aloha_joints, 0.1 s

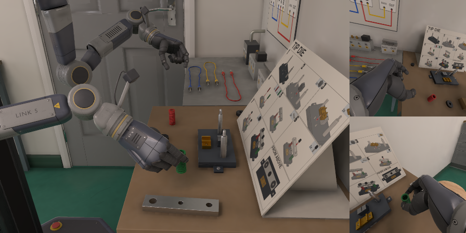R joints -47 -15 24 108 -32 -51 108, 478 -154 80, 59 41 -69, 57 -82 0, 11, tips 15 25 124, 16 60 126, 7 44 66, -9 40 58, -21 40 53. L joints 19 10 27 103 51 -92 -4, 448 288 154, 19 -72 -67, -97 -26 0, 31, tips 15 -15 124, 15 -78 125, 6 -44 74, -10 -40 66, -21 -39 60. Torso joints 593. Base. Camera 511 -722 468, -7 89 -45, 100 6 -3
[0.338, 0.171, 0.480, 1.790, 0.892, -1.598, -0.078, 0.32, 0.015, -0.015, 0.124, 0.015, -0.078, 0.125, 0.006, -0.044, 0.074, -0.010, -0.040, 0.066, -0.021, -0.039, 0.060, -0.817, -0.257, 0.425, 1.892, -0.561, -0.885, 1.882, 0.12, 0.015, 0.025, 0.124, 0.016, 0.060, 0.126, 0.007, 0.044, 0.066, -0.009, 0.040, 0.058, -0.021, 0.040, 0.053, 0.593, 0.000, 0.000, 0.000]

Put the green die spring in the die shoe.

[0.338, 0.172, 0.480, 1.789, 0.892, -1.598, -0.078, 0.33, 0.015, -0.015, 0.124, 0.015, -0.079, 0.125, 0.006, -0.044, 0.074, -0.010, -0.040, 0.065, -0.021, -0.040, 0.060, -0.822, -0.073, 0.434, 1.879, -0.578, -1.020, 1.781, 0.00, 0.016, 0.038, 0.121, 0.018, 0.048, 0.122, 0.007, 0.044, 0.063, -0.010, 0.040, 0.058, -0.021, 0.040, 0.052, 0.593, 0.000, 0.000, 0.000]
